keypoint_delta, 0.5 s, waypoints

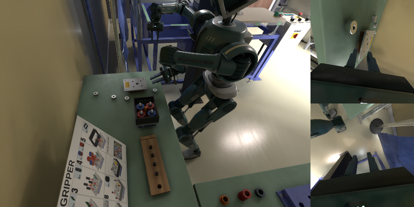R 21 545 1156, 0 100 -1, -100 1 8, 30. L 13 678 844, -90 40 -16, -39 -92 -8, 29. Base. Camera 728, 3 73 68, 100 -4 0

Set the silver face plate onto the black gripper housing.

R500500500 L459519494501500496501500497 B500500500
